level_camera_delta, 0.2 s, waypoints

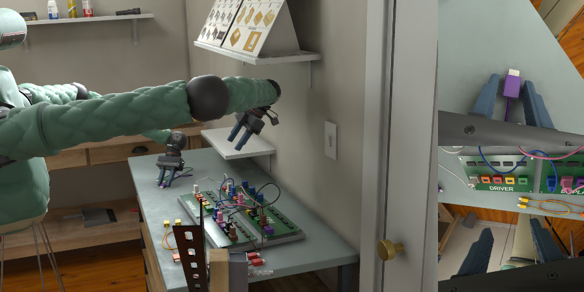R 30 471 1663, -57 82 4, 39 30 -87, 50. L -271 730 1992, -27 71 -65, -93 0 37, 32. Base. Camera 745, -1 28 96, 100 5 0

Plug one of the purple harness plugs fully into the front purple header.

R500500500500499499500 L500500500500500500468 B500500500
